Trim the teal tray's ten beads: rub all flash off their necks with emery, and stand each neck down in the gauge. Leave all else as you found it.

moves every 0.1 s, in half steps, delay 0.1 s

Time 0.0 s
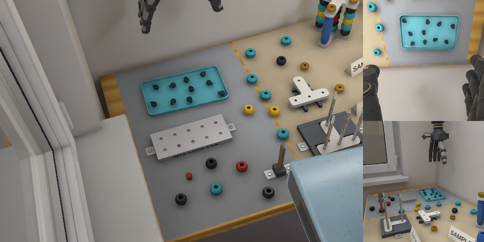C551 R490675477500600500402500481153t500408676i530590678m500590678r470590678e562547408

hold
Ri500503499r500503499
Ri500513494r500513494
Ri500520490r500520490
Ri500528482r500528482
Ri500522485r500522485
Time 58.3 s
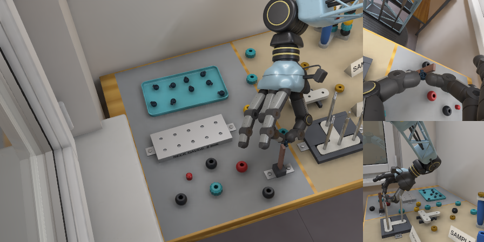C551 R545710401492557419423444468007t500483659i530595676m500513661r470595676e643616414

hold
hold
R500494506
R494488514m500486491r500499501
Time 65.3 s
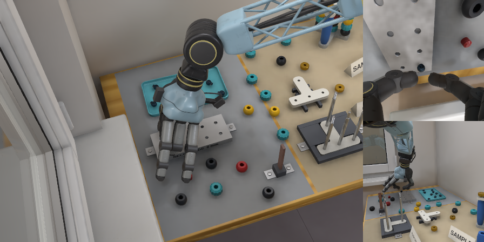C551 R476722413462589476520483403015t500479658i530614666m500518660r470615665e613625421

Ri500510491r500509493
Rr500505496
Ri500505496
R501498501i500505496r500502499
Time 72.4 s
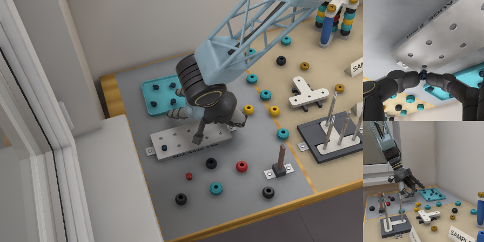C551 R508724432512591539409494541008t500482658i530613666m500513660r470613667e569571381

R500516500500490500500
R500512500500492500500
hold
hold
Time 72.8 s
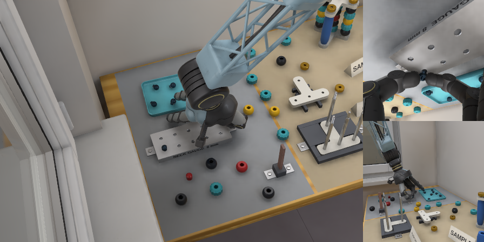C551 R508727432510591540407494536008t500482658i530613666m500513660r470613667e568572382

R500500500
Rt500502499i500503498r500503498
Rt500501500i500501499m500499500r500501499
Rt500499500i500501500m500501500r500501500
hold
Rt500498500i500501499m500502500r500501499
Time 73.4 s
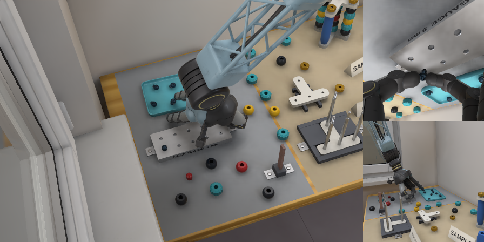C551 R508727432510591540407494536008t500482658i530613667m500513661r470613667e568572382

Rt500498500i500500501m500502500r500500501
Rt500498500i500505496m500504500r500505496
Ri500508494m500503500r500508494
hold
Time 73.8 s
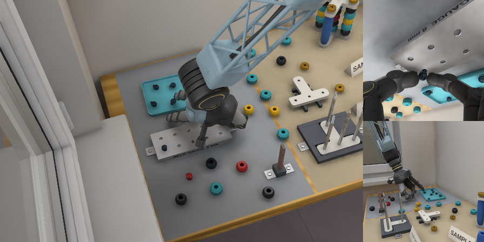C551 R508727432510591540407494536013t500480658i530615665m500516661r470615666e568572382

Ri500505496r500505496
Ri500505496r500505496
Ri500505496r500505496
R501500501499502501500i500505495r500505495e511502509
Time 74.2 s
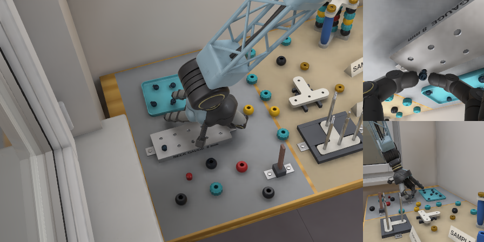C551 R508727432510591540407494536015t500480658i530620661m500518661r470620661e568572382

R501500501484508509500
R504500504469514520500i500503497r500503497
R504498504460518528500i500505496r500503497e584512545
R504498504459522532500r500503497e587516543
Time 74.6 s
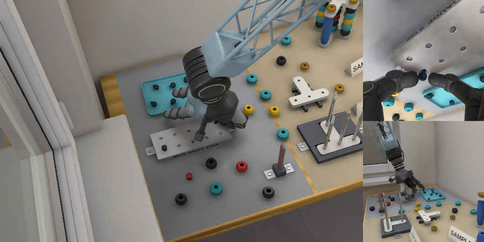C551 R509727433504597526410492544015t500480658i530620661m500518661r470620661e580574389

R501498504456522535500r500503497e594526547
R504500504457520539500i500501499r500503497e605536553
R504500504460520542500r500503497e615546555
R504500504462520542500r500503497e620558556
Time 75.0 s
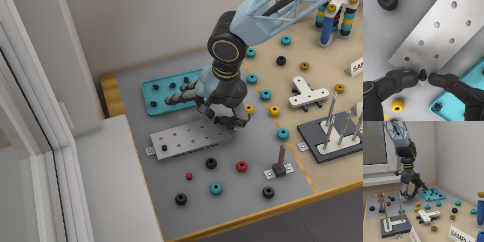C551 R508726433480598498421486560015t500480658i530625657m500518661r470618662e600580399

R504502504467516538500r500507494
R506502503474512534500
R504500502485508522500r500507494
hold
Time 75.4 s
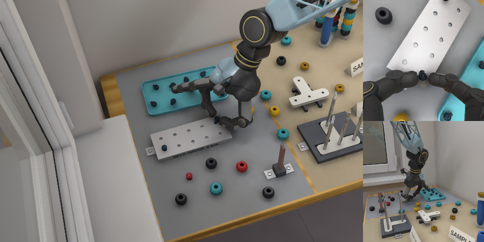C551 R509726433458589483431482570015t500480658i530625657m500518661r470621660e618590406

Rt500501500
R499502499499500501500
hold
R500500500
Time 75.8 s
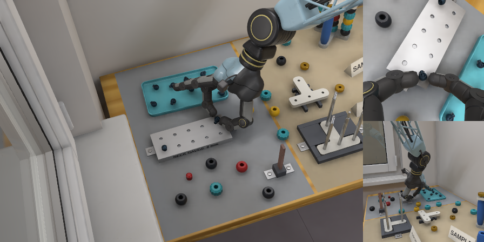C551 R509726433454587481433481572014t500480658i530625657m500518661r470625657e622594408

Rt500501500m500498500
Rt500505500m500494500
hold
Rm500494500
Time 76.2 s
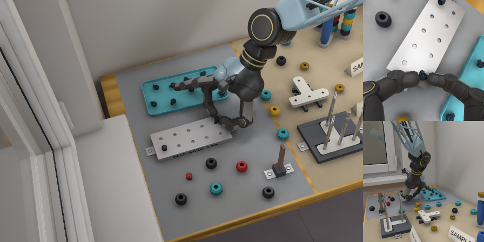C551 R509726433454587481433481572008t500483658i530625657m500514661r470625657e622594408

Rt500500499m500498498
Rt500501498i500497503m500495496r500498502
Rt500502498i500493506m500494496r500494505
Rt500503498i500493506r500491508
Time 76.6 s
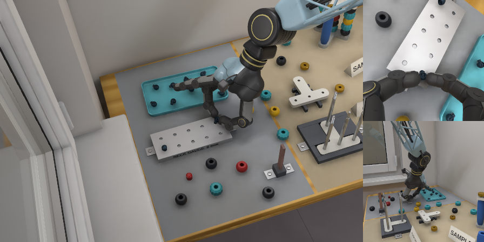C551 R509726433454587481433481572008t500482658i530623659m500513660r470623659e622594408

R500498500i500492506r500491507
R500486500i500492506r500492506
R500472500t500504498i500492506r500493505
R500476500i500492505m500495498r500493505
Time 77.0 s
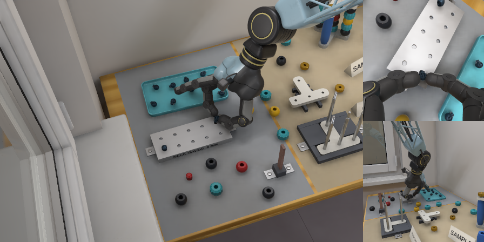C551 R509723433454587481433481572008t500482658i530613666m500513660r470613667e622592407

Ri500493505r500494504
hold
Ri500495503
Ri500498501r500498501
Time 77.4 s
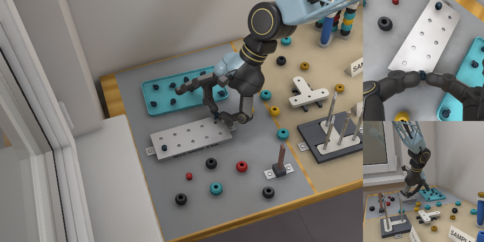C551 R509722433454587481433481572008t500483658i530606671m500514660r470607670e622591406

hold
R501498499i500499500m500494497r500498501
R509488492496490504500t500507496i500499500m500489494
R518478481490476509500t500510494i500498501m500485491r500497501
R533474468481460515500i500495502r500496502
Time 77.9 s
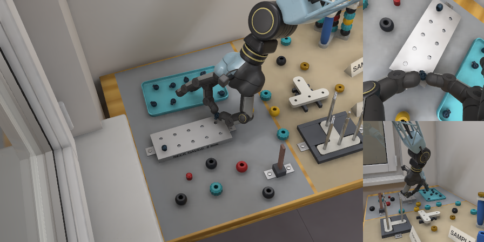C551 R510721432454585476430481569008t500483658i530603672m500514660r470605672e628594408

R543476455471446518500i500494503m500484491r500495502
R549476450465438518500i500494503r500494503e531584534
R549476447461434516500i500495502r500494503e476552527
R547474441458432511500e432528523
